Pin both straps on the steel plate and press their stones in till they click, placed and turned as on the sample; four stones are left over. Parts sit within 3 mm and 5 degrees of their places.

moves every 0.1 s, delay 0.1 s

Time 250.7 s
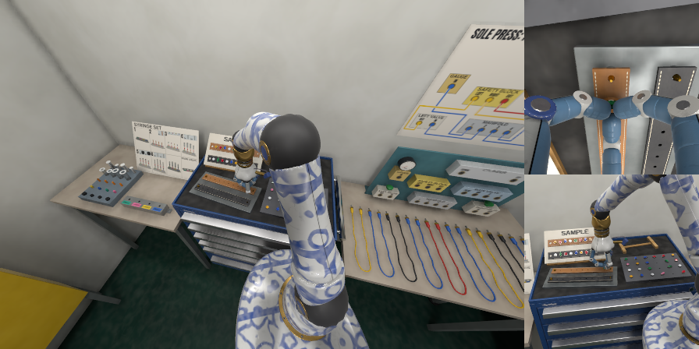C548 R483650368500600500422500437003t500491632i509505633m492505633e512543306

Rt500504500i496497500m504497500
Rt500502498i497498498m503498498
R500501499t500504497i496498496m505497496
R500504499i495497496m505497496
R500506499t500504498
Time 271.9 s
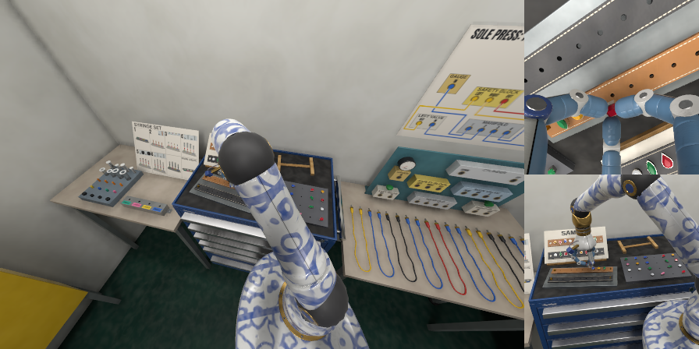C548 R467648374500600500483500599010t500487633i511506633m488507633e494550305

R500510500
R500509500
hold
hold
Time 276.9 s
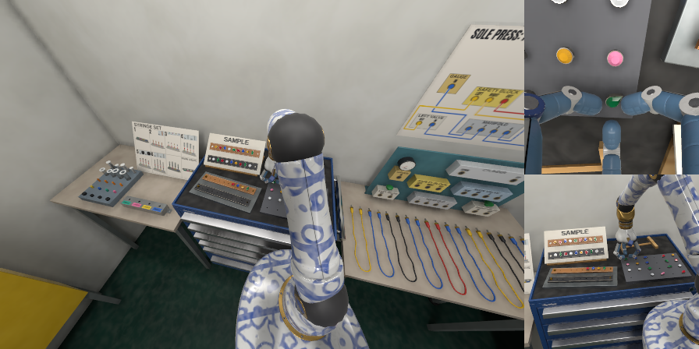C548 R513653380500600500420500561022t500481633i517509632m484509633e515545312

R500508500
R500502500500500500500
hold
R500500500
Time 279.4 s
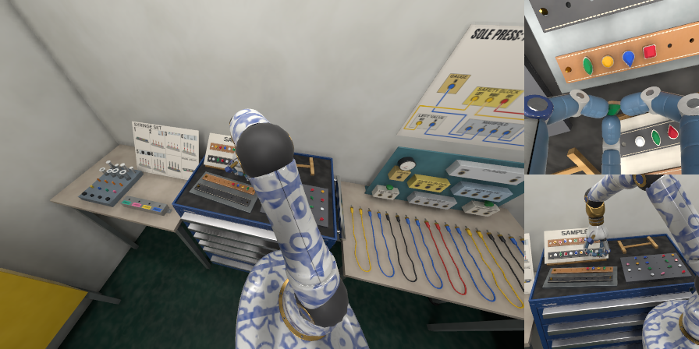C548 R478642377500600500460500592012t500488633i516509633m489506633e500547306

R463513498500514501500
R477516498500508501500
R491511500
R497504500
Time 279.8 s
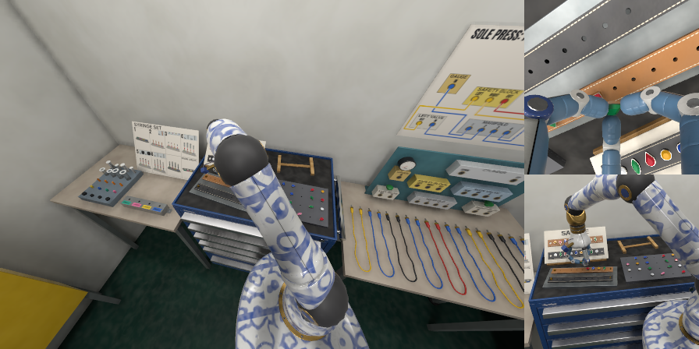C548 R462647376501600499482501598012t500488633i516509633m490506632e491553307

hold
hold
hold
R501504500
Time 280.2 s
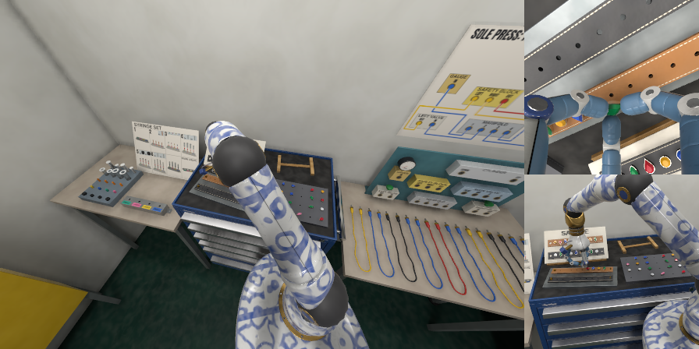C548 R461648376500600500482500598012t500488633i516509633m490506632e491554307

R502509499500501501500
R501510499
R500508500
R500505500
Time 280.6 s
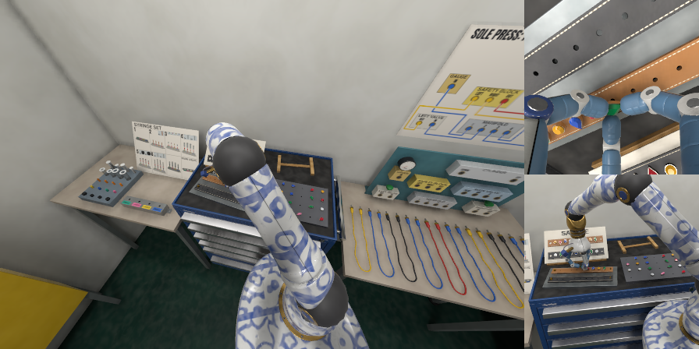C548 R461651376499600500483500599012t500488633i516509633m490506632e490554308

hold
hold
hold
R500504500
R500508500
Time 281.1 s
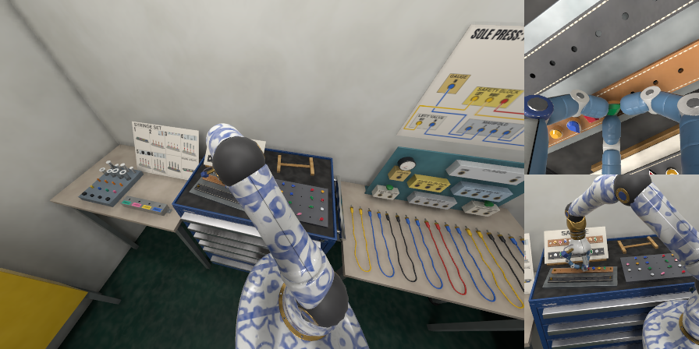C548 R461652376499600500483500599012t500488633i516509633m490506632e490555308

R500510500
R501511500
R501511500
R500510500500500499500
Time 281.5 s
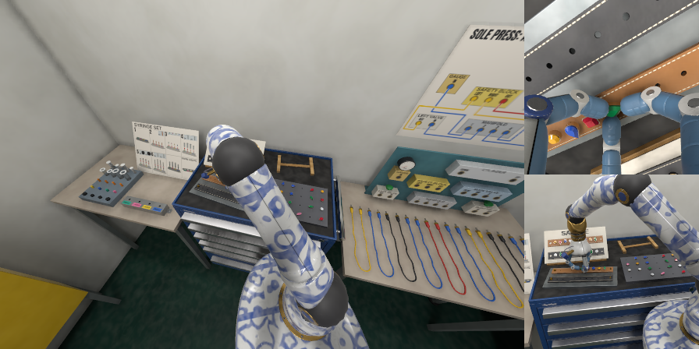C548 R461654376499600500483500599013t500488632i516509631m489506632e490555309

hold
hold
R501505500t500502499i497498499m502499499
R501501500t500500501i499500500m501500500
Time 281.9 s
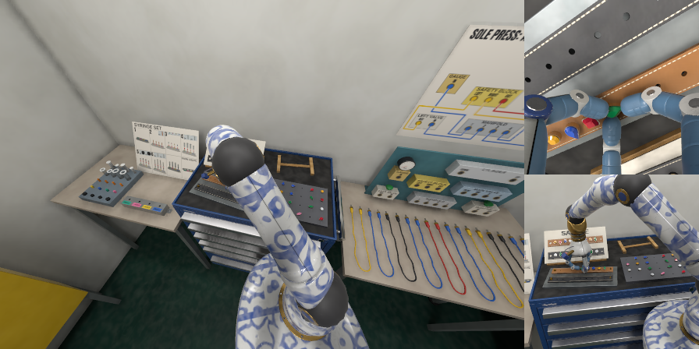C548 R461654376499600501483499599013t500488631i516509631m489506631e489555309

R500499500t500499500i501500500m499500500
R500499500t500498500i502501500m498501500
R500499500t500497500m497501500
R501497500t500495500m496502500
R503488499i500500501m496502501
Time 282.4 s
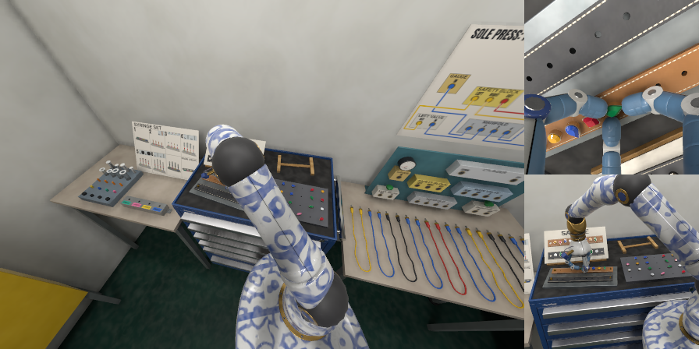C548 R461653376500600500483500599016t500486632i517510631m488507631e490555308

R508479497t500497501i499500501
R523477490t500498501
R539481484
R548489480
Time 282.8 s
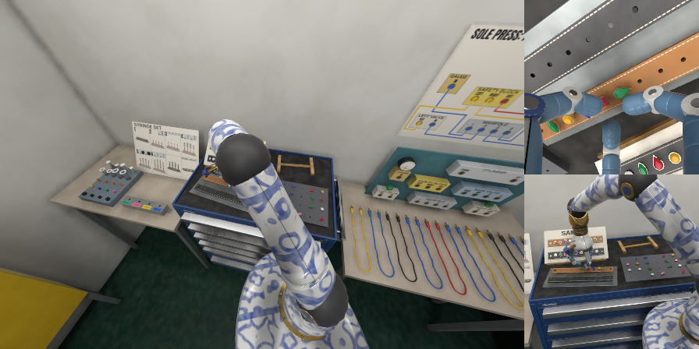C548 R466647374500600501483499599021t500482632i517510632m484509632e494550305

R552496478
R553500478e524482482
R553500478
R549503479
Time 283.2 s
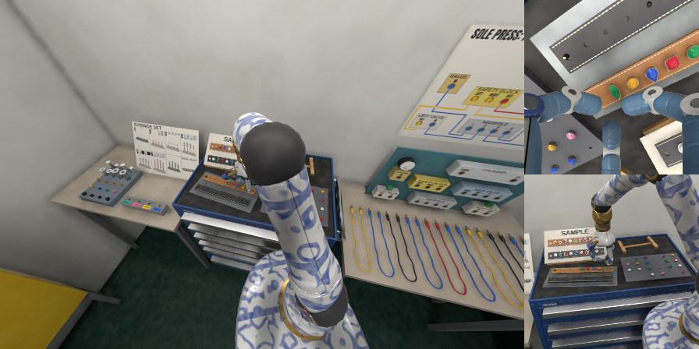C548 R487644366499600501483499599022t500481633i517510632m484509632e506540297

R545506481
R534510486
R521513491
R510510496
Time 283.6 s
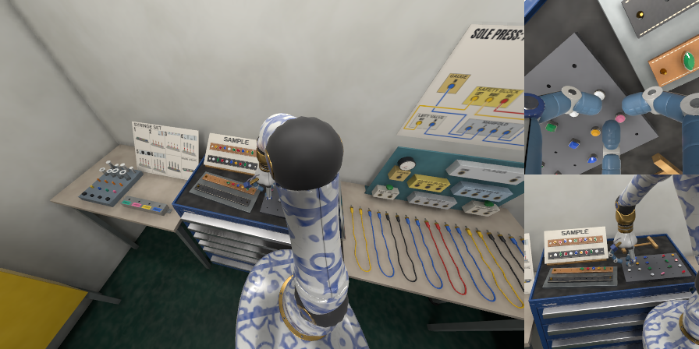C548 R505646358499600501483499599022t500481633i517510632m484509632e514536292

hold
hold
hold
R500507500
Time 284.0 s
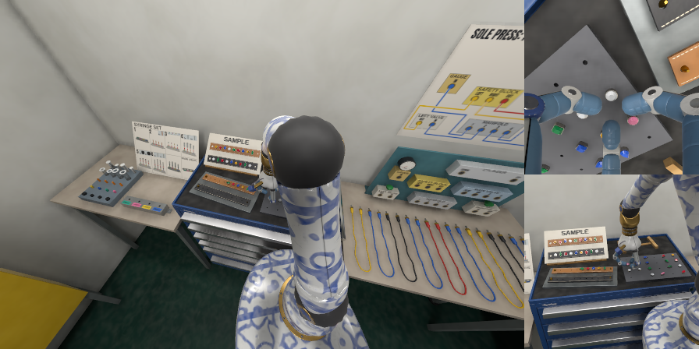C548 R508649357500600500483500599022t500481633i517510632m484509632e515536293

R500515500
R499516500
R500513500
R501507500500500500500
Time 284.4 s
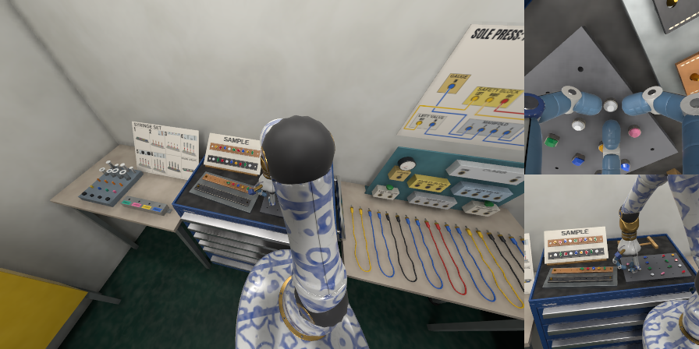C548 R507654357500600500483500599022t500481633i517510632m484509632e513537296

hold
R500500500
hold
Rt500503500i498499500m502499500
Rt500505500i496498500m504498500
Rt500505500i496498500
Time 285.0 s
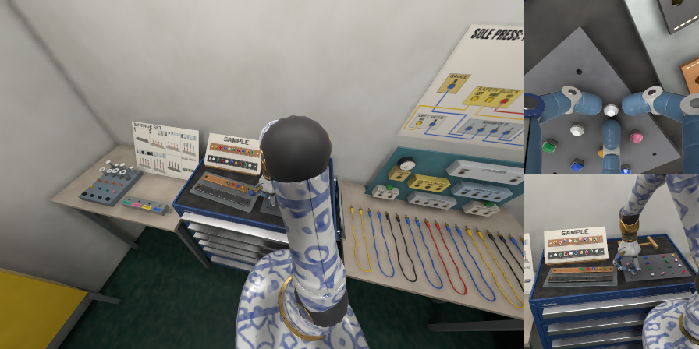C548 R508655357500600500483500599021t500482633i517510632m484509632e512538297

Rt500505500i496497500m504498500
Rt500504500i496497500m504498500
Rt500504500i496497500m504498500
Rt500499500i496498500m504498500
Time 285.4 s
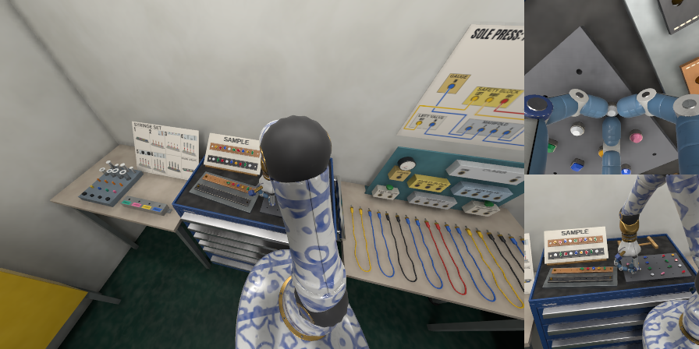C548 R508655357500600500483500599010t500488633i512507632m489507632e512538297

Rt500501499i499500499m501499499
Rt500503498i496498497m504498497
Rt500504497m505498496
R500499500
R499490500t500503498
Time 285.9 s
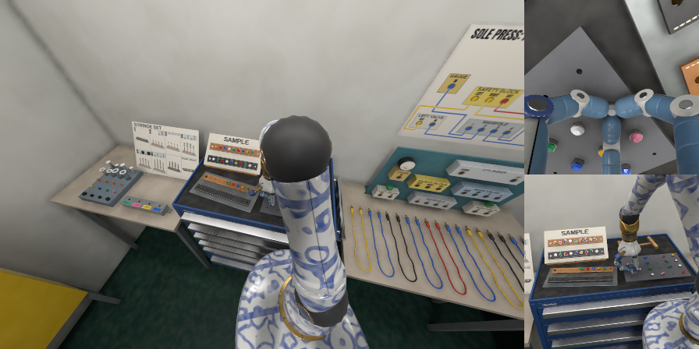C548 R508655357500600500483500599008t500488633i511506633m490506633e512538297

R495478502i495497497
R483470507
R470469513
R458479518
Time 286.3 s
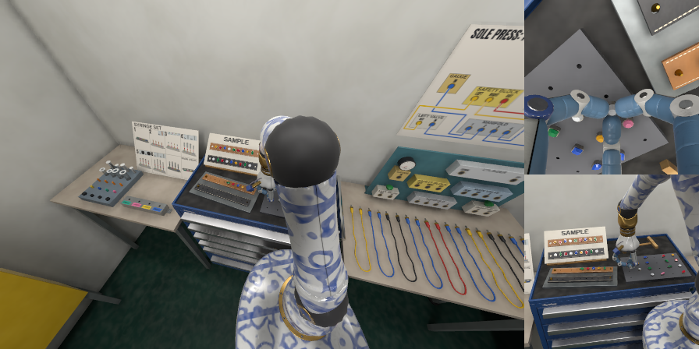C548 R504647358500600500483500599008t500488632i511506633m490506633e513536293

R452491520
R447498521
R447500522
R448500522e469522517
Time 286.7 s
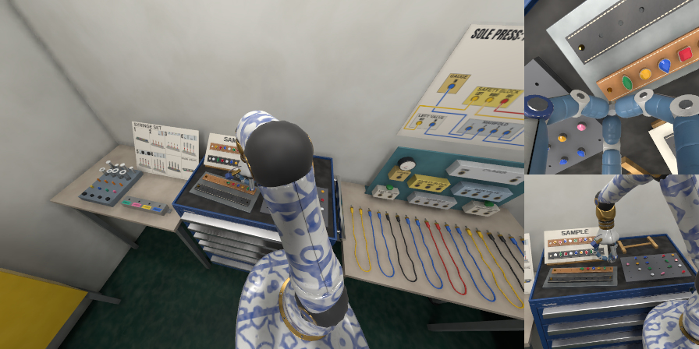C548 R485642366501600500483500599008t500488632i511506633m490506633e505541297

R449501521
R453505519
R460510517
R472515512
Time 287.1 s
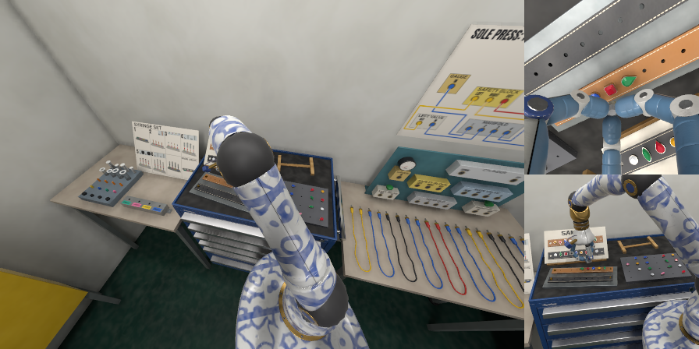C548 R464642375501600499483501599008t500488632i511506633m490506633e493551305

R483516507
R493510503
R498504502
hold
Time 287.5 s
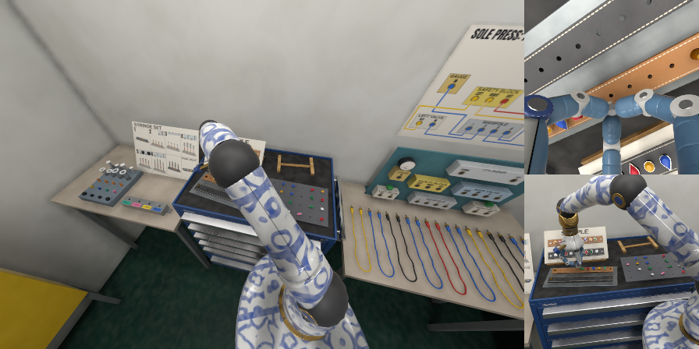C548 R455648378500600500483500599008t500488632i511506633m490506633e488557309

R501500500500499500500
hold
hold
R500504499
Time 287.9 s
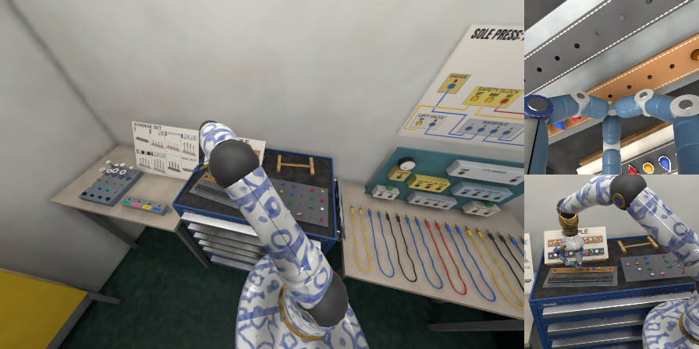C548 R455648378500600500482500598008t500488632i511506633m490506633e488557309

R501508499
R501509500
R501508500
R500505500
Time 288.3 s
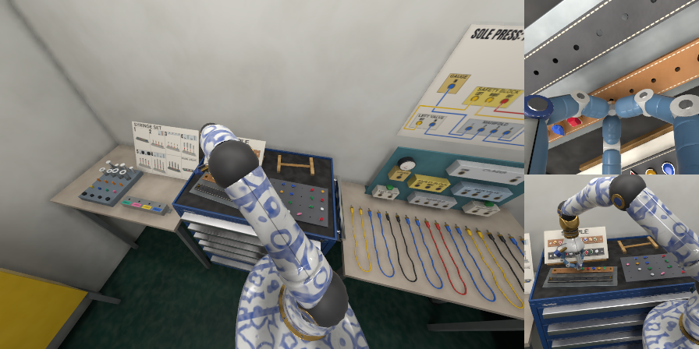C548 R455651378500600500483500598008t500488632i511506633m490506633e487558310

hold
R500500500
hold
hold
R500504500
